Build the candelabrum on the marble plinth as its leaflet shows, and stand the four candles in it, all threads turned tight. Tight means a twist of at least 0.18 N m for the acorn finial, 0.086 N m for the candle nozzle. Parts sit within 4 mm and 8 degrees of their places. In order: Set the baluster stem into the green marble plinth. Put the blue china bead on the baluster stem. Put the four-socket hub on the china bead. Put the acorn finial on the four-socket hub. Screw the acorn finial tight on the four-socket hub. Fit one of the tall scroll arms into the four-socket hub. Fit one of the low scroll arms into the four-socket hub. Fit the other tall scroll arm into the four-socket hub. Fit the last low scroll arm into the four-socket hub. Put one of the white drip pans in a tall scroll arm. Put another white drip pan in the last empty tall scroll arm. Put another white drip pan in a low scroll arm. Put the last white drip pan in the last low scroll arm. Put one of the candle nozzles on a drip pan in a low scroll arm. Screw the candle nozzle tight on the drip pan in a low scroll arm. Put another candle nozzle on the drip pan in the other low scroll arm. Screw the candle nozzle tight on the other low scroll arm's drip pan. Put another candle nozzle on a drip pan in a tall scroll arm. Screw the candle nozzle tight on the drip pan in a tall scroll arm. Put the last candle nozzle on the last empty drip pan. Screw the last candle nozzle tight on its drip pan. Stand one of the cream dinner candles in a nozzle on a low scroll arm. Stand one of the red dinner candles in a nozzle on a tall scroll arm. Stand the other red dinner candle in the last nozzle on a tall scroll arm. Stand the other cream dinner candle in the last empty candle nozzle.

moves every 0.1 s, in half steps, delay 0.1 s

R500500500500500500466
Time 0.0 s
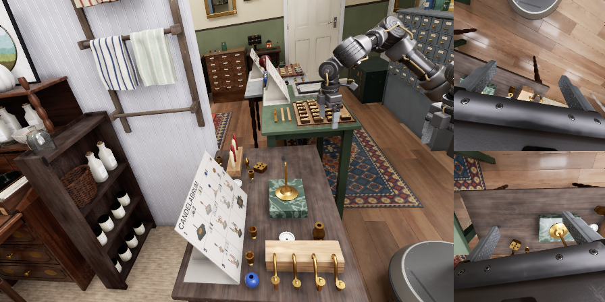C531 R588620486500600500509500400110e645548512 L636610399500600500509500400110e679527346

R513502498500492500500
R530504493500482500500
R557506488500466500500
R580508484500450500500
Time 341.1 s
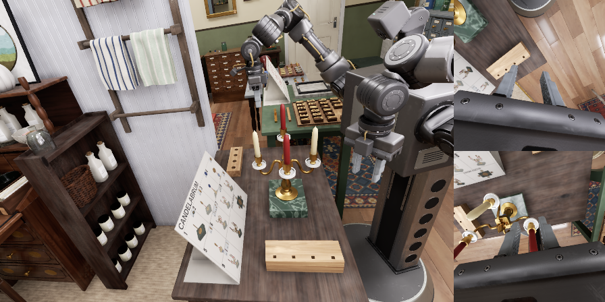C531 R519593492504600499512500599033e560520541 L575607380500600503557503418041e616528328

hold
hold
hold
hold
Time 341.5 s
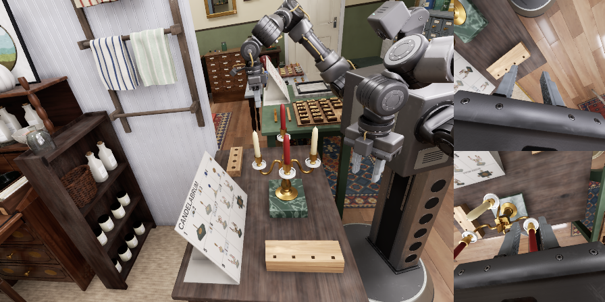C531 R519593492504600500512500599033e560520540 L575607380500600503557503418041e616528328

hold
hold
hold
hold
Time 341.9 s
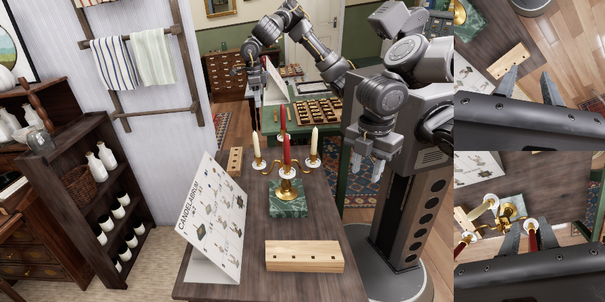C531 R519593492504600500512500599033e560520540 L575607380500600503557503418041e616528328

done
